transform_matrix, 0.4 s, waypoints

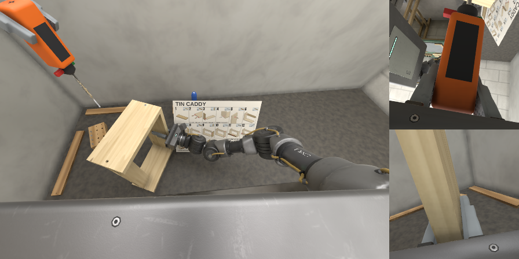R 478 172 183, 34 94 6, 94 -34 -1, 18. L 422 273 641, -24 -73 -64, 95 -31 0, 42. Base. Camera 118 -2 764, 53 -2 -85, -3 -100 0
right matrix: -0.012 0.940 0.342 0.478 -0.064 -0.342 0.938 0.172 0.998 -0.011 0.064 0.183; gripper: 0.018
left matrix: 0.193 0.952 -0.237 0.422 0.613 -0.305 -0.729 0.273 -0.766 -0.005 -0.642 0.641; gripper: 0.042
base: 0.000 0.000 0.000

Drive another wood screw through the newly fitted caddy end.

right matrix: 0.019 0.939 0.344 0.478 -0.069 -0.342 0.937 0.172 0.997 -0.041 0.059 0.182; gripper: 0.000
left matrix: 0.343 0.843 -0.415 0.314 0.536 -0.538 -0.650 0.237 -0.772 0.001 -0.636 0.650; gripper: 0.032
